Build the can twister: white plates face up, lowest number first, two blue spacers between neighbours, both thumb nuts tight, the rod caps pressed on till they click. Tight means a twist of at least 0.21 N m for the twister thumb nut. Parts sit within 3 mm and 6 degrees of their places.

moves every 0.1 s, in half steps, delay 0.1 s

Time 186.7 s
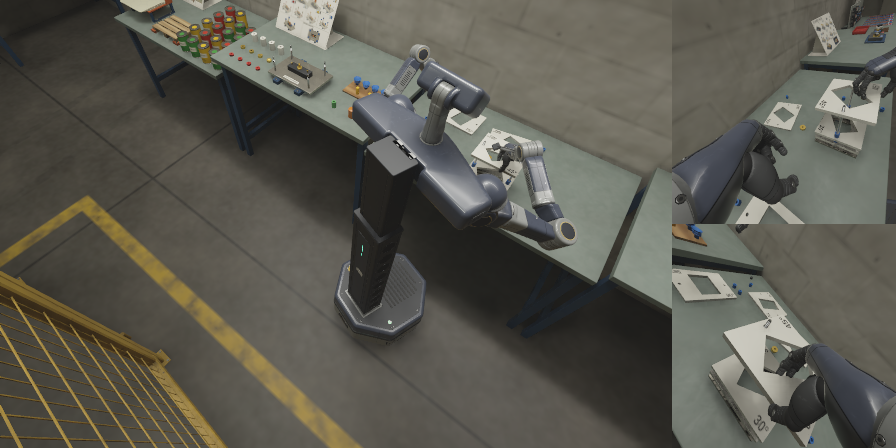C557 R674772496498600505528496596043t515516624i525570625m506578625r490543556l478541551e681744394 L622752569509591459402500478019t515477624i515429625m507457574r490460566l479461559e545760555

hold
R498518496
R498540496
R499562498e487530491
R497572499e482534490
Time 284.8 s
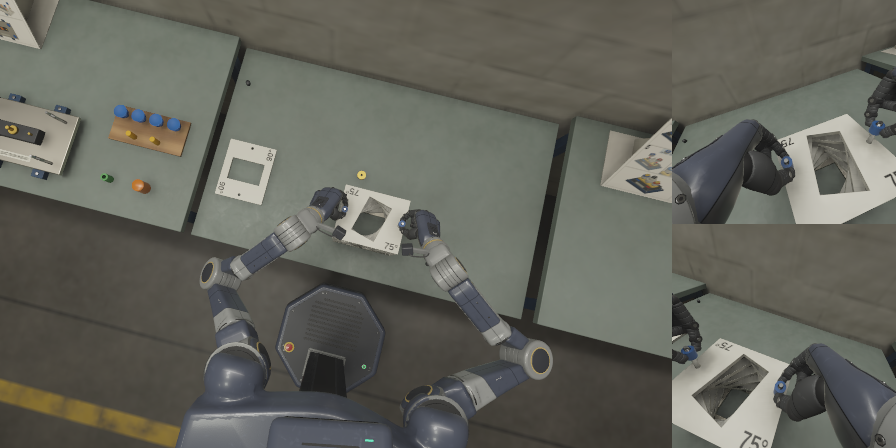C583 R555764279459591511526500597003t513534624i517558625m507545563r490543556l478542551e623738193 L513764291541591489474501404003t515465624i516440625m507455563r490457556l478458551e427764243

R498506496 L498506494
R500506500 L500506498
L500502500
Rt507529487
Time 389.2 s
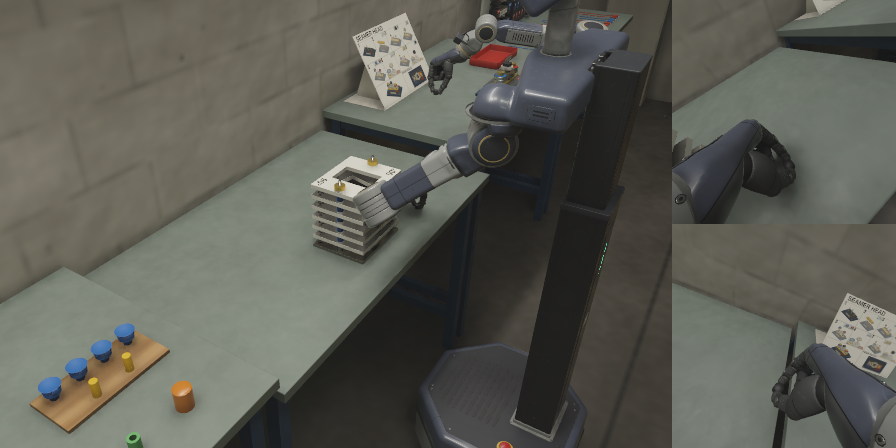C533 R578674717483596480426500567004t517533624i516560625m507544566r490542559l478540554e685632701 L559741651519597517567500426004t515467624i517441626m506456570r491460562l479461557e523685557

R496498489 L493436492500502500500m500500497l500500498e479468501
R487500475 L487426487500506500500m500500497r499500497l500500498e473458490
R475500456500492500500 L480414479500510500500e470446479
R462500437500482500500 L474400473500512500500m500500497r500499498l500499498e468434469
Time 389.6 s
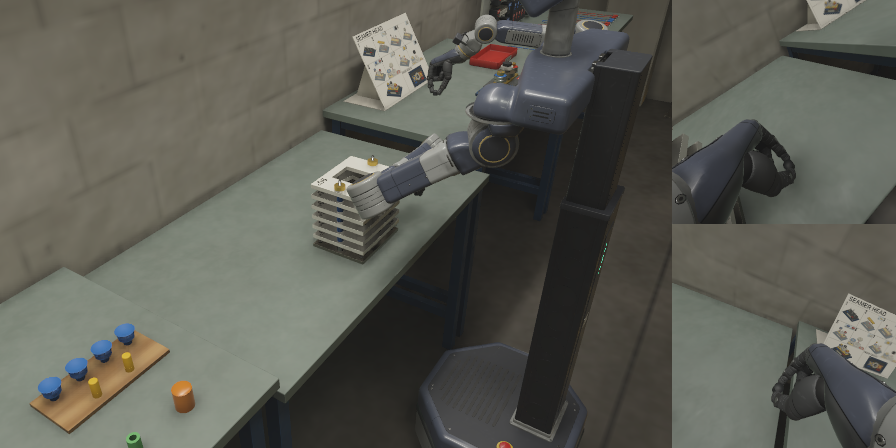C533 R577675715483596480426500567004t517533624i516560625m507544566r490542559l478540554e684631702 L557726649519597517565500424004t515467624i516441626m507456566r491460559l479460553e518678556

R452500421500474500500 L471390470500512500500e471428463
R444502409500472500500 L470388468500512500500e476424460
R437502401501470502500t499505499 L465390465500514500500m500499499r499498499l500499499e485428448
R436502397501470502500 L459392461500514500500e493436437
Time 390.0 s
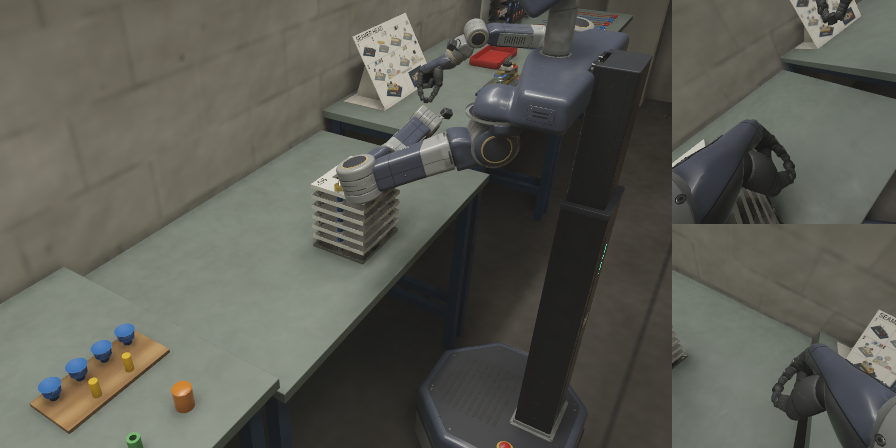C533 R567675699487596477415501553004t517533624i516560625m507544566r490542559l478540554e674630707 L551703643521597515558501419004t515467624i516441626m507456563r491459557l479459551e512662548

R438502397500472500500 L450404452499514498500e504448425
R438502397500472500500e393518528 L437422439499516498500e517468406
R436502397500472500500e387530521 L427444428502516499500e534494400
R436502399501472502500e385514509 L418468420502514499500e543516401
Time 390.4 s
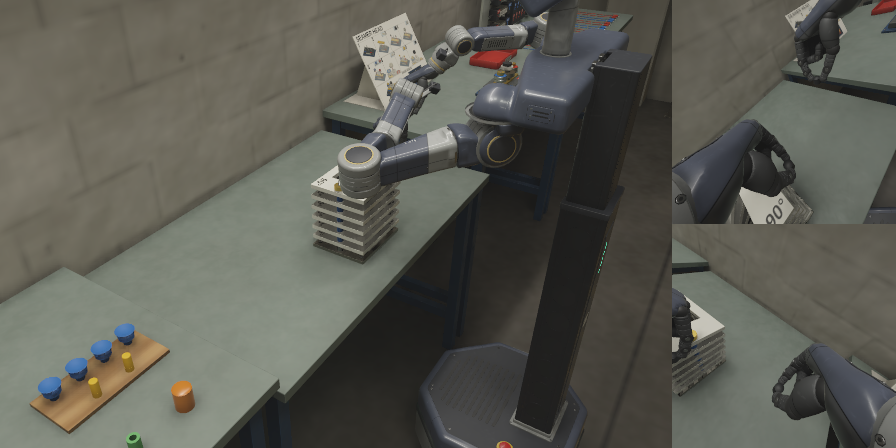C533 R552676677492597475405500532004t515533624i516560625m507544566r490542559l478540554e654630714 L539682633522597513549500413004t515467624i516441626m507455563r490458556l478458551e513651531

R436504399501472502500e385502497 L413486418499514498500e546528417
R436502399500472500500t501506498e384500487 L412496416499516498500e546532431
R439502400500472500500r500500499e387502477 L415500417500516500500e542528448
R439502402501472502500t501507498i501493498m500501499l500501499e392504469 L416500419499512503500e532522464
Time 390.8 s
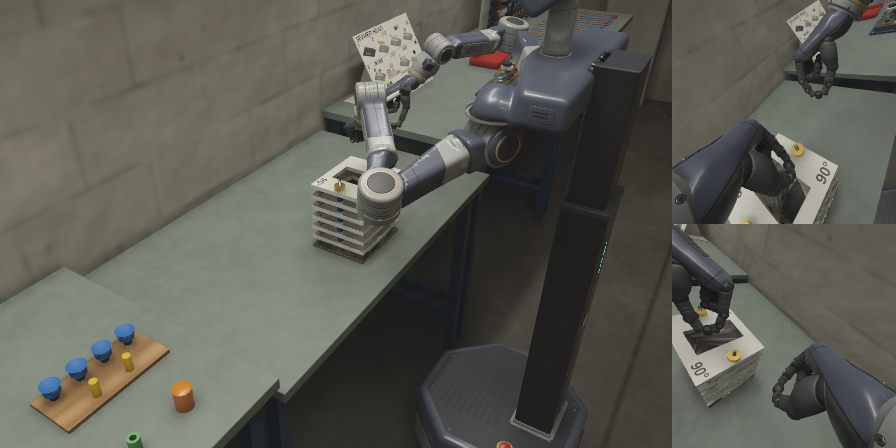C533 R538677654498597474401501511003t516533624i516560625m507544566r490542559l478540554e628631714 L520678615524596511539501408004t515467624i516441626m507455563r490458556l478458551e523656512

R444504409501474502500t501508498i501492498m500501498r500501498l500501498e401508464 L424502424498512501500e523514475
R452508421498478501500i501491497m500501497e418512462 L436504435500512500500e514510487
R468516443498484501500t501509497r500501498 L454512457e510512492
R487522473i501490497l500500499 L478524478e506510498
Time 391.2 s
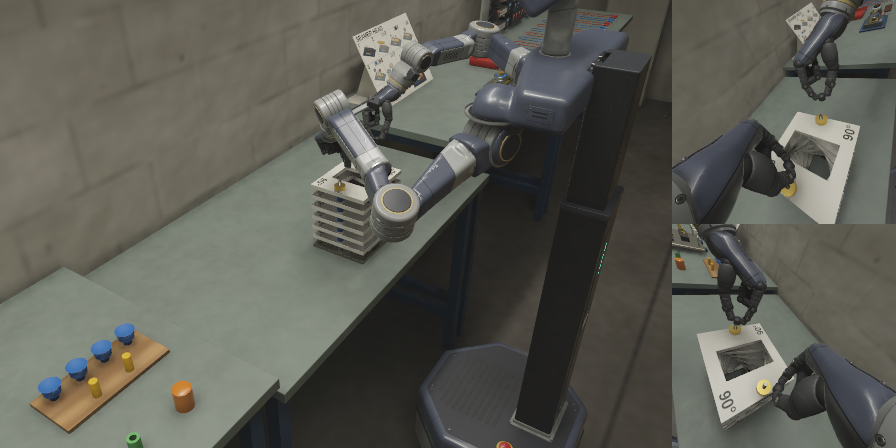C533 R526678636502597475400501493003t516534624i516560625m507545565r490543558l478541552e606632706 L505678600525596509531501405004t515467624i516441626m507455563r490458556l478458551e529660505

R498520494t500508498i501492498 L496524493498502501500e503510501
R504512501t500505499i501495499 L502512499
R504504501t500504499i501496499m500499502r500499502l501500501 L503502501499500503500
R503500501501500502500m500499503l501499502
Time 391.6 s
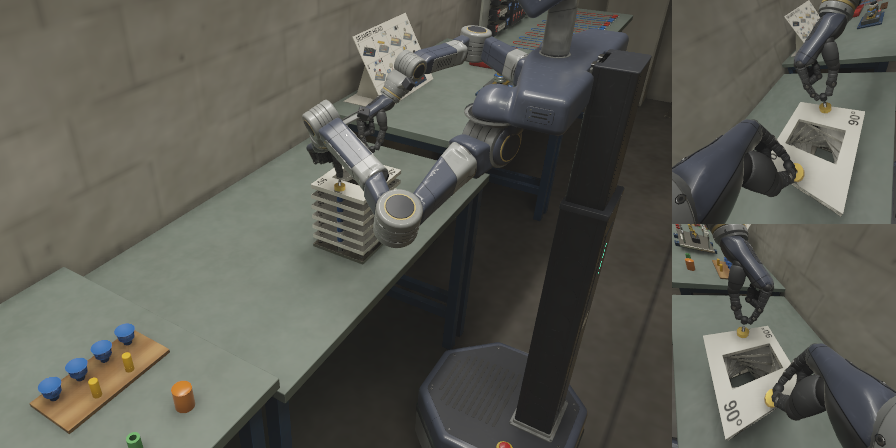C533 R523682631504597474401501488004t516534624i516560626m507545563r490543556l478541551e602635704 L499683595525596508529501404004t515467624i516441626m507455563r490458556l478458551e530662504

Rm500499503r500499503l501499502
Rl500499502
hold
hold
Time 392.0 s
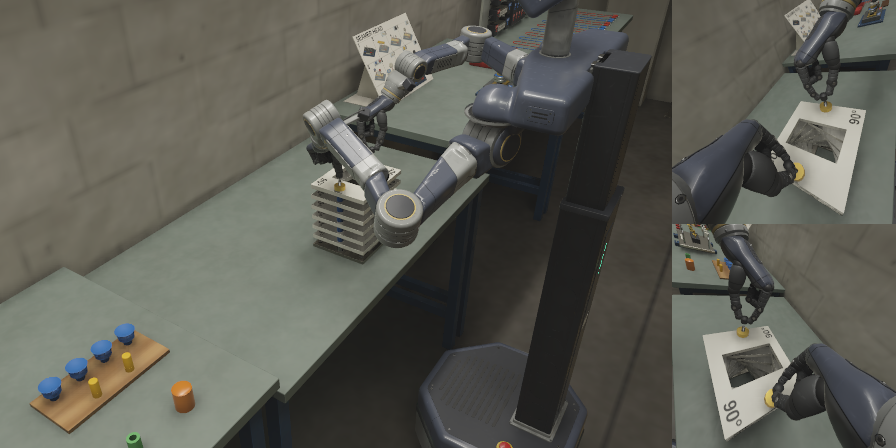C533 R523683631503597475401500488003t516533624i516560626m507544567r490542560l478540554e602635704 L499683595524597508529501404004t515467624i516441626m507455563r490458556l478458551e530662504

hold
R505500503 L506498504
R506500504 L508498504
hold
hold
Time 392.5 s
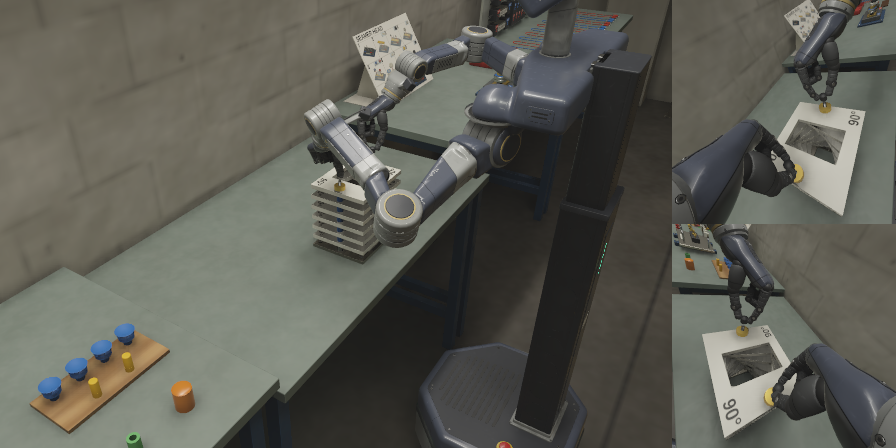C533 R523683631503597475401500488003t516533624i516560626m507544567r490542560l478540554e603635705 L500683596524597508529501404004t515467624i516441626m507455563r490458556l478458551e530662505

hold
R504508501 L502508499
R504514501 L502516499499500498500
R503514501 L502514499
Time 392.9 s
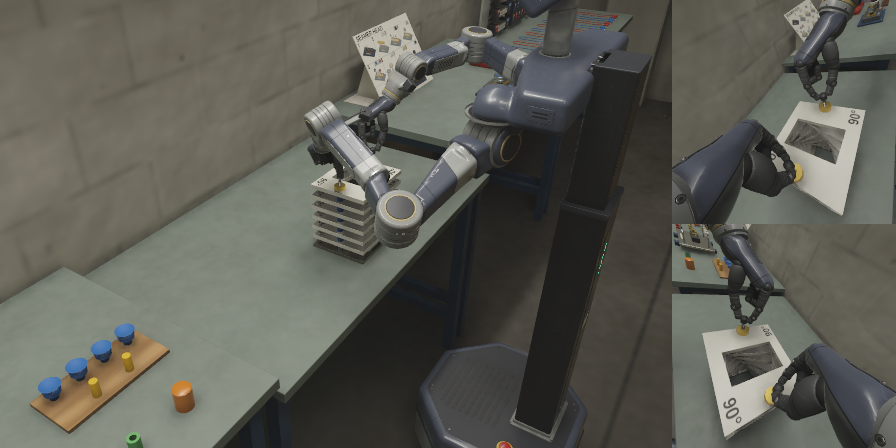C533 R523684631503597474401500488003t516533624i516560626m507544567r490542560l478540554e603635705 L500684596525597508529501404004t515467624i516441626m507455563r490458556l478458551e530663504

R503510501 L502510499
R503510501 L502510499
R504510501 L503510501
L503506501
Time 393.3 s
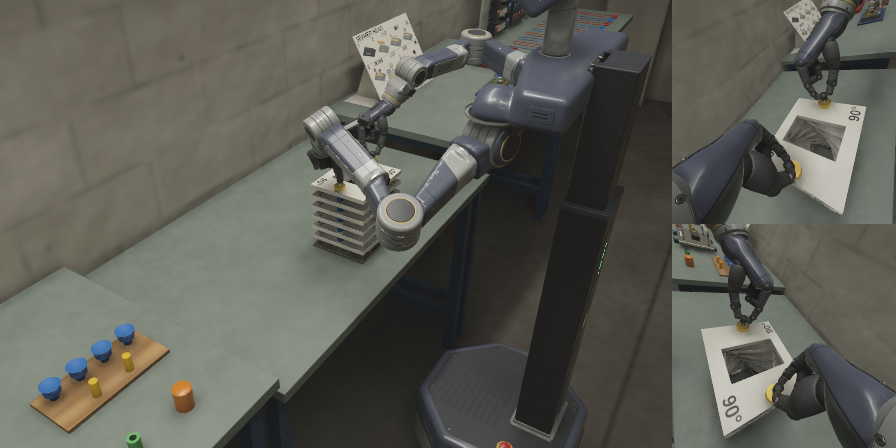C533 R523687631503597475401500488003t516533624i516560626m507544567r490542560l478540554e603637705 L500687595525596508529500404004t515467624i516441626m507455563r490458556l478458551e531664505

hold
hold
Rt500503499i500496499m500500501 Lt501492498i501509497r500499500
Rt500501500i500499500 Lt500497499i500503499r500499500
Rt500499500i500501500m500500499 Lt500501500i500499500r500501500
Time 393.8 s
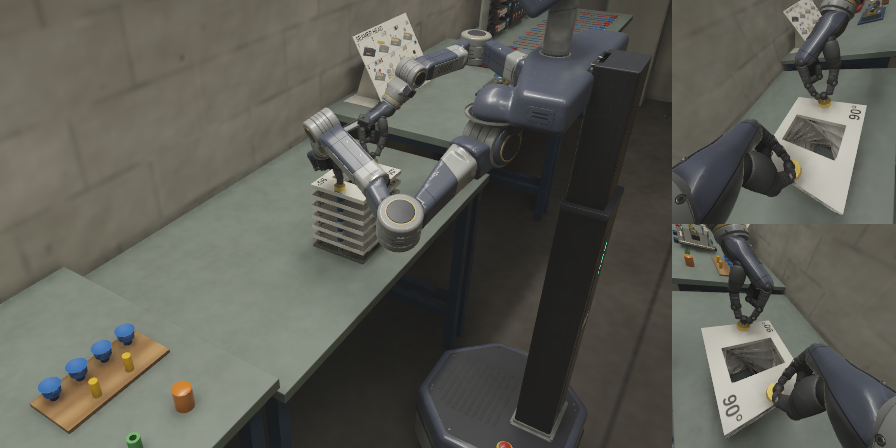C533 R523687631503597474401500488004t516533624i516560626m507544567r490542560l478540554e603638705 L500688595525596508529500404004t515467624i516441626m507455563r490458556l478458551e531665505

Rt500498500i500502500m500500499 Lt500502500i500498500r500501500
Rt500497500i500503500 Lt500503500i500497500
R502500499t500496500i500504500 Lt500504500i499496500
Rt500496500i500504500m500499503r500500502l500500502 Lt500505500i499493500m500502503r500500503l501502502
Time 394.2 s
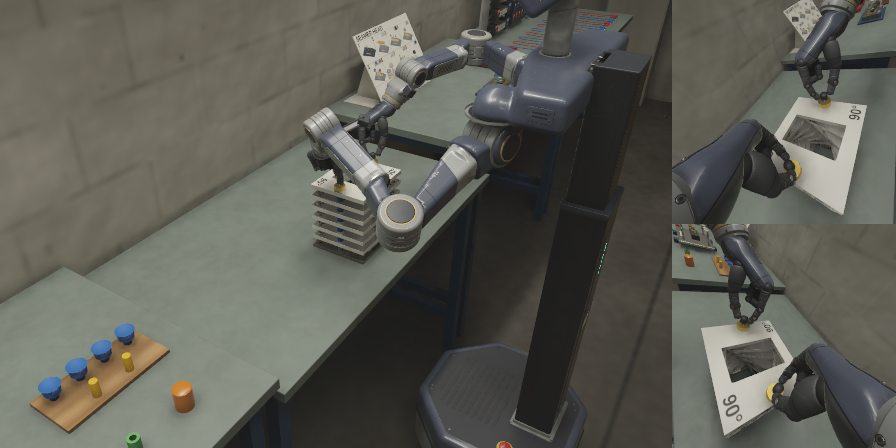C533 R523687631503597474401500488007t516531624i516563626m507544566r490542560l478540554e603638705 L499687595525596508529500404008t515470624i516439626m507455563r490458556l478458551e531665505

Rm500498504 Lt500502500m500501504r500501504l500502505
Ri499501500m500498504 Li500497500m500501507r500501507l500501504
Rm500500502r500500502l500500502 Li500500499l500501503
R504498501m500500502 L504498501r500501504l500500502
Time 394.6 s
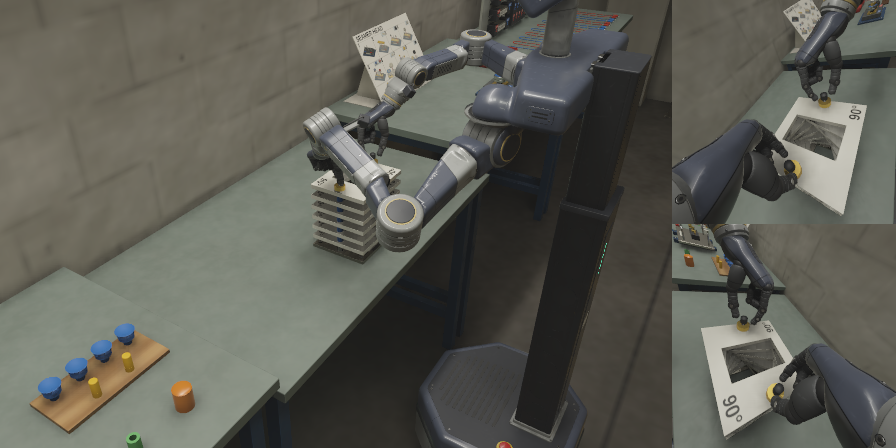C533 R523687631503597474401500488011t515527624i516567626m507542570r490542562l478540556e603638705 L499687595525596508529500404015t515474624i515432626m507456567r490459561l478460555e531665505

R504492501r499500502 L504492501m500500502r500500502
R502484499m499501502r499500502l501500501 L504486499m499500502r500500502l501500502
R504482499l501500501 L504482499m499500502
R504484499r500499501 L504484499m500500502l500500502
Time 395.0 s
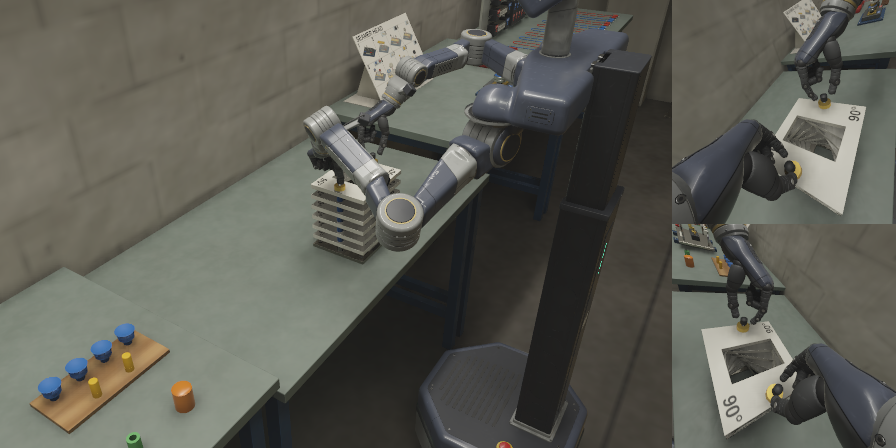C533 R523686631503597475401500488012t515527624i515567626m507542572r490542564l478540558e603637705 L500686595525596508529500404014t515473624i515433625m507457571r490460565l478461557e531664505

Rm500501501l500499501 L503490501m500500502l500500502
Rm500501501r500499501
Rm500501501
Lm500499501
